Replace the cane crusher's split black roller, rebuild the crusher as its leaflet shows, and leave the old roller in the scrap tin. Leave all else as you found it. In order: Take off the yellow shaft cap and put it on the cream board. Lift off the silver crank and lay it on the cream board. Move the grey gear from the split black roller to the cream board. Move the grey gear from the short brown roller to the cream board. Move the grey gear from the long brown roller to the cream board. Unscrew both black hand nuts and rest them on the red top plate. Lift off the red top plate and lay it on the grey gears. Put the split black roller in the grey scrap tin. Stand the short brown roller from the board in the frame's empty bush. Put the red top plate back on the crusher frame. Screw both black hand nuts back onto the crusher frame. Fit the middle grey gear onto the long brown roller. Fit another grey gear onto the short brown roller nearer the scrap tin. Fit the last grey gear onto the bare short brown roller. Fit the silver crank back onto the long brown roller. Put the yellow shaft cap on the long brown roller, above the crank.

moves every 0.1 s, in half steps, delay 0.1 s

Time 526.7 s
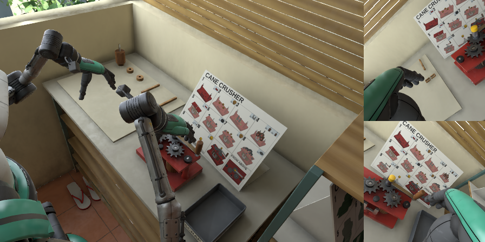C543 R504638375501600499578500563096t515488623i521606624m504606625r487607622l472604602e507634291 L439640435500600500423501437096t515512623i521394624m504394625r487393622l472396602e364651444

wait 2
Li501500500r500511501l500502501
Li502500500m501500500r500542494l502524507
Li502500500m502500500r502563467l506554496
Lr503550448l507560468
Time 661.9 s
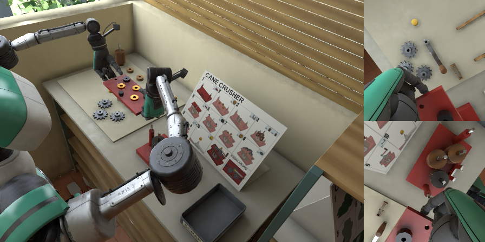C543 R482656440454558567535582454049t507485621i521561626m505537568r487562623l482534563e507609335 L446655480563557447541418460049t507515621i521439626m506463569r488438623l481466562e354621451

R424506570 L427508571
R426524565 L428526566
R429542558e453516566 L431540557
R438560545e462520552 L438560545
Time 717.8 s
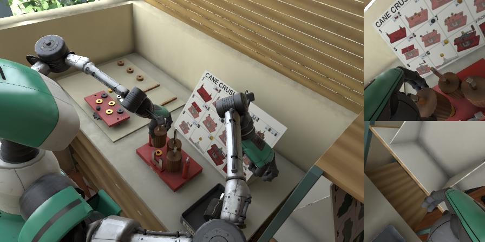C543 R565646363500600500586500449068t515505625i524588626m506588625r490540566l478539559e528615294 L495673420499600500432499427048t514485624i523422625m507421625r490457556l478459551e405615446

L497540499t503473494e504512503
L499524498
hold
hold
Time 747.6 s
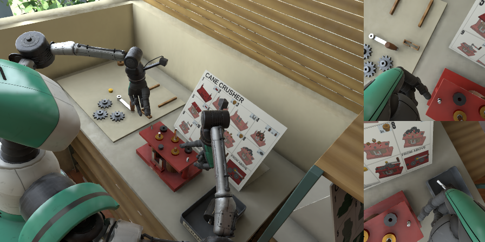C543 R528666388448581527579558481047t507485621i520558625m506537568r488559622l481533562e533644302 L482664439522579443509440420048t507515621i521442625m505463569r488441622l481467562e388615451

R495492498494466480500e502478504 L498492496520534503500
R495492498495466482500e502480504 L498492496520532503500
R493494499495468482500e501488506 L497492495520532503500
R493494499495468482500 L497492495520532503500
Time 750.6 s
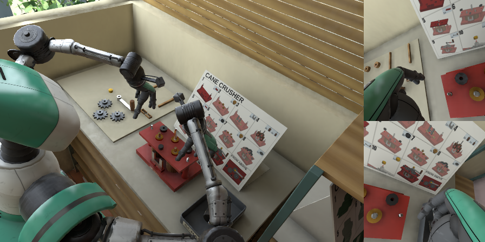C543 R526663386475596491590526536049t508485621i521563627m506537572r488558621l481533562e533639304 L480661437488597477455474414096t515512623i524394624m506394625r490459567l479461559e390608448

Rt506502502i502537497m500553548r502481455l498504499
Rt505502501i501524495m501562528r501494458l498504498
Rm501544509r500501478l499503499
Rm501521500r500501492
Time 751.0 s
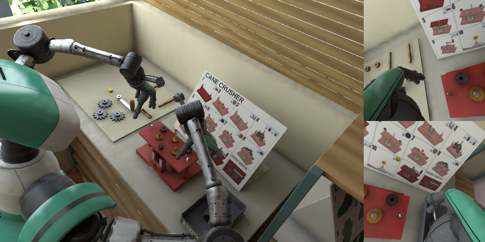C543 R526663386475596491590526536096t515488623i524603625m506594626r490538572l479538560e533639304 L480661437488597477455474414096t515512623i524394624m506394625r490459567l479461559e390608448

Rr500500498
Rr500500498
hold
Rr500501499
Rr500501499
hold
Rr500501499
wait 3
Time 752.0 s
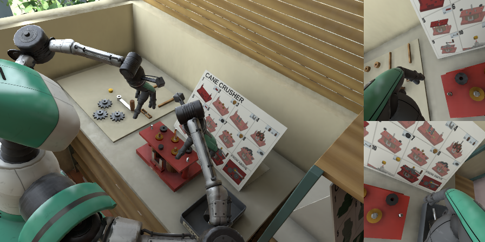C543 R526663386475596491590526536096t515488623i524604625m507606625r490540567l479539560e533639304 L480661437488597477455474414096t515512623i524394624m506394625r490459567l479461559e390608448

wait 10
R499500503502492499500t500509502i500496501m500496500 L502500499500504500500t500496501i500504501m500504500
R498500508504484498500t500515502i500491501m500491500 L505500497501508497500t500491501i500509501m500510500
R498500513505474497500t500516501i500490500m500488500 L512500496503512496500t500489501i500512501m500512500
R495502516507466496500t500511500i500493499m500488500 L513500495504516495500t500487500i500512500m500512500
R495502516507460496500t500509500i500493499m500488500 L517502493503520494500t500488500i500511500m500512500
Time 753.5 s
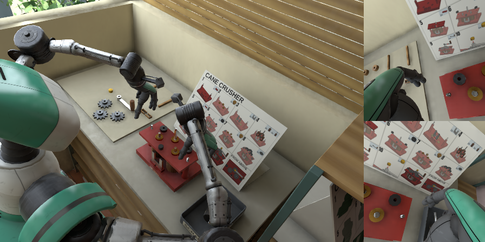C543 R526663388477597490586525545079t515502625i523594626m506597625r490540567l479539560e533640304 L481661437488597478451475417085t515504624i524404626m506403625r490459567l479461559e390609448

R494502519507460496500i500490500m500488500 L519502492505524493500t500488500i500511500m500512500
R494502519507460496500t500506500i500489500m500489500 L519502492505524493500t500493500i500511500m500511500e500500500
R494502519509460495500i500496500m500495500 L520502494505524493500t500494500i500505500m500505500
R496502518510460497500i500496500m500496500 L520502494505524493500t500496500i500504500m500504500
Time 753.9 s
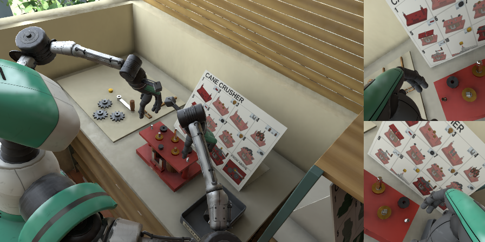C543 R525664392484598489568519571054t515512625i523582626m506581625r490540567l479539560e533641302 L485661436490598484436481426055t515489624i524420626m506419625r490459567l479461559e391610448

R496502518510460497500t500503500i500497500e499500489 L519502492505524493500t500496500
R496502518507460496500t500504499m500497499r500500499l500500499 L519502492505524493500t500491499i500506499m500506499r500500499l500500499
R495502516507460496500t501519497i500490499m500490498r500500497l500500498 L519504492505524493500t500499500i500501500m500501500l500501500
R494502519508460498500t500503500i500498500m500498500r500500499l500501500 L519502492505524493500i500499500m500499500l500500501
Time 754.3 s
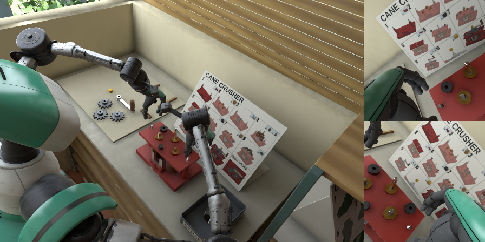C543 R524664395489599490549514586048t515515625i523579626m506578625r490540566l479539560e533642300 L488662435492599489425486435046t515484624i523423625m506423625r490460566l479461559e391611449

R496504518510462497500t499496501i500502500m500503501r500500501l500500501 L519502492505524493500l500500501
R496502518509462495500 L520502494505524493500
R495502516509460495500 L518504495505524493500
R493502517508460498500t500498500 L518502495505524493500e503504501
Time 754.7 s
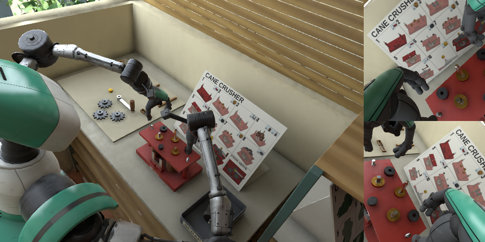C543 R524665399494600493523508597045t515517625i523578625m506577625r490540566l479539560e533643300 L493663434495600494415492449048t515485624i524422625m506422625r490460566l479461560e392613449

R496502518508460498500 L517502493503524494500
R498502517507462496500 L517502493503522494500
R497504515507464496500 L513504495503518494500
R496502514507470496500 L510500497504514495500
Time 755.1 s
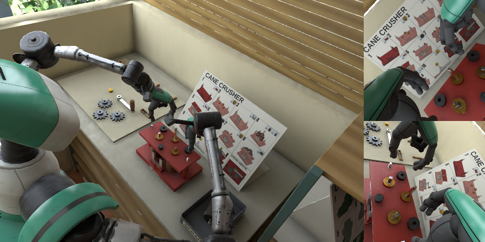C543 R523666403498600497496503600047t515516625i523578625m506578625r490540566l479539560e533645302 L496663432498600498407497463048t515485624i524422625m506422625r490460566l479461560e392615450

R497500511505478497500 L507500496503510496500
R498500505502488499500
L502500499
hold
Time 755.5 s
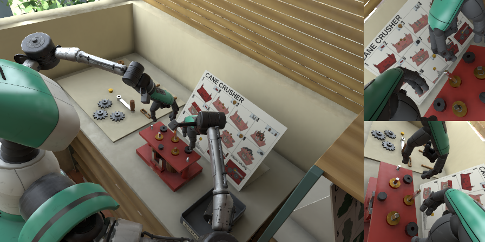C543 R523666405500600500479500598048t515515625i523578625m506578625r490540566l479539560e533646304 L498664432500600500404500471048t515485624i524422625m506422625r490460566l479461560e392616450

hold
hold
Le502510504
Re500496496 Le506536511
L499500498500502500500e509558513
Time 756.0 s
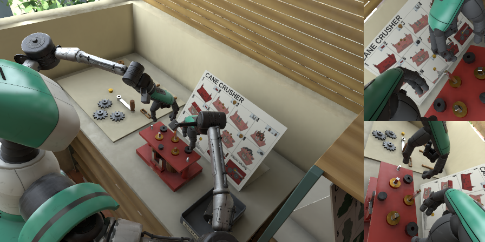C543 R523666405500600500479500598048t515515625i523578625m506578625r490540566l479539560e533647305 L498663432501600500404501470048t515485624i524422625m506422625r490460566l479461560e392616450

Le507564512
Le514568509
L502498499e518566504
Le521568500
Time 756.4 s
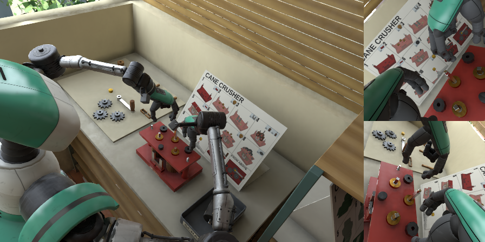C543 R523666405500600500479500598048t515515625i523578625m506578625r490540566l479539560e533646304 L498663432501600499404501471048t515485624i524422625m506422625r490460566l479461560e394628453

Le517562498
hold
hold
hold
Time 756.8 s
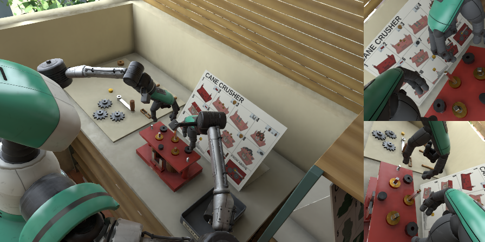C543 R523666405500600500479500598048t515515625i523578625m506578625r490540566l479539560e533646304 L498664432500600499404500471048t515485624i524422625m506422625r490460566l479461560e397640452

R501512497t500505500i500496500m500496500 L501514497t500495500i500504500m500504500
R501526497t500506500i500495500m500495500 L503530496t500494500i500505500m500505500
R503538496i500495500m500495500 L502544495i500505500m500505500
R504540498t501506499m500497499r500500499l500500499 L502544495t501486497i500506499m500506498r500500499l500500499
